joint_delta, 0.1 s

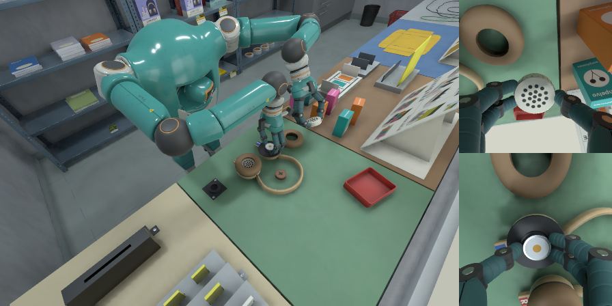R joints 105 27 -68 90 83 -96 96, 462 55 40, 1 -1 -100, 98 -20 1, 32, tips 0 -25 145, 12 25 146, -12 24 146. L joints 85 75 -51 127 -116 83 146, 525 206 97, 51 -4 -86, 25 96 10, 43, tips 0 31 145, 12 -30 146, -12 -29 146. Torso joints 404. Base. Camera 775 -363 578, -54 41 -74, 68 73 -10

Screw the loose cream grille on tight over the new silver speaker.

R499500500500500500500512t500493500i500505500m500507500 L500500500500500500500485t500464484i500528490m500529489
